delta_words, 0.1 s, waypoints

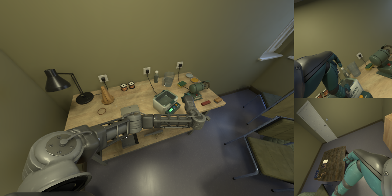R 444 236 -338, 76 50 42, 26 37 -89, 96, tips 15 -12 123, 21 106 124, 4 106 125, -13 107 122. L 284 547 485, 0 73 68, 5 68 -73, 40, tips 15 -9 116, 15 -85 118, 6 -43 74, -10 -40 67. Base. Head 57 47. Camera 762, 0 73 69, 100 0 0

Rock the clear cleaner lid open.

R right 0 L left 13 down 37 away 34 tipaway 2 ccw 3 tipleft 1 open 1t500500500m500500501r500500500 B500500499 E499500
